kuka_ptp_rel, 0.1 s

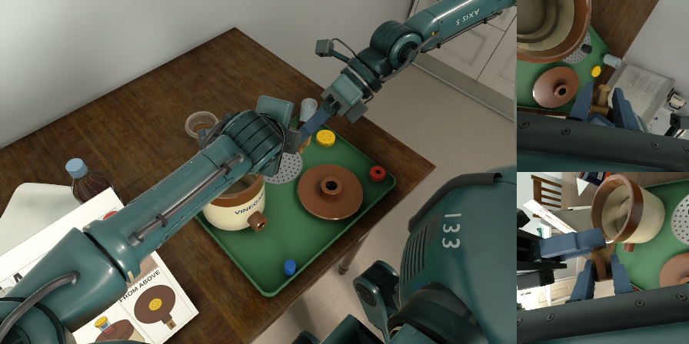R joints 117 47 -116 125 -64 22 -135, 391 -8 222, 15 79 -59, 37 -60 -71, 23. L joints 113 43 -105 126 80 -40 -58, 421 12 224, 37 -61 -70, 35 -61 71, 29. Torso joints 299. Base. Camera 123 305 707, 44 -36 -82, -65 -76 -2

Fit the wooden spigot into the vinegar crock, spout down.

R: GRIP(0.7)
L: GRIP(40.4)
